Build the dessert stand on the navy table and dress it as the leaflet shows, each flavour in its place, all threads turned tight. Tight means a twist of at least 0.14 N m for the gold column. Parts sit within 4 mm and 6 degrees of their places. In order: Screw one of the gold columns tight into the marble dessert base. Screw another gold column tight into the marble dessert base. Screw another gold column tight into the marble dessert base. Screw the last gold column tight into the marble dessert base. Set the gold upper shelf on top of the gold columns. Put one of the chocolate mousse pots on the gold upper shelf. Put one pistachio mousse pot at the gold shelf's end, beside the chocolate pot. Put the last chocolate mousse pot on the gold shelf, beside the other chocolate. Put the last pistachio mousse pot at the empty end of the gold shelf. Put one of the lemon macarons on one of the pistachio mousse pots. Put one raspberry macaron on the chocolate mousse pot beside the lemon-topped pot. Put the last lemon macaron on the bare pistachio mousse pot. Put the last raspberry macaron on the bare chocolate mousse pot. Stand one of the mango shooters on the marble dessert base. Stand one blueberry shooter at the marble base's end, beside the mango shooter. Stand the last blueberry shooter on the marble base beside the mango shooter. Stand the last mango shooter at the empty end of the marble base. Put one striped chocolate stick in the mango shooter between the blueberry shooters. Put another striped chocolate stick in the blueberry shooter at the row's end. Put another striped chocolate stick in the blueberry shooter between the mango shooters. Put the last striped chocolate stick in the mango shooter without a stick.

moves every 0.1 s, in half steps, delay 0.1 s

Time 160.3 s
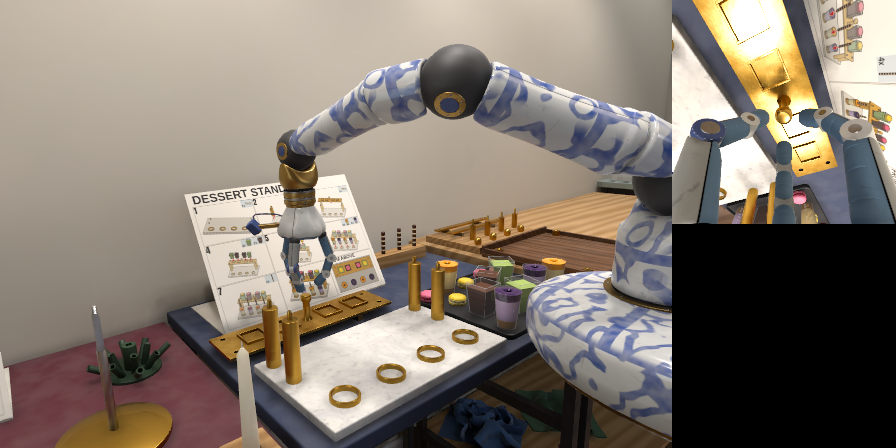C513 R481576460500600500528500596036t500474647i523513647m478513647e540491409

R500530498e492520491
R500536498
R502528500
R502516502
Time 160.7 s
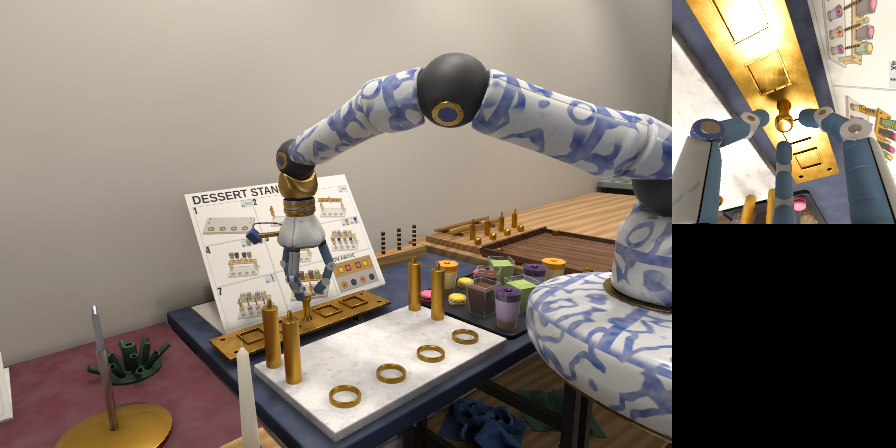C513 R481581459500600501527499596036t500474647i523513647m478513647e539494408

R500506500
hold
hold
Rt500503500i498499500m502499500
